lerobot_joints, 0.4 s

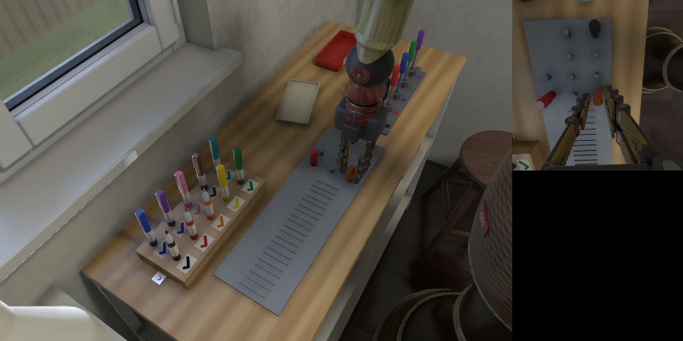R joints 21 30 42 101 1 7 -91, 431 -156 48, -1 0 -100, -94 35 1, 27. Torso joints 350. Camera 463 476 755, 19 -63 -76, -97 -23 -6
{"j1.pos": 21.4, "j2.pos": 30.4, "j3.pos": 41.8, "j4.pos": 101.1, "j5.pos": 0.5, "j6.pos": 6.8, "j7.pos": -91.3, "grip.pos": 21, "t1.pos": 350.4}

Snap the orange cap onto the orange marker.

{"j1.pos": 21.4, "j2.pos": 30.4, "j3.pos": 41.8, "j4.pos": 101.1, "j5.pos": 0.5, "j6.pos": 6.8, "j7.pos": -91.3, "grip.pos": 0, "t1.pos": 350.4}
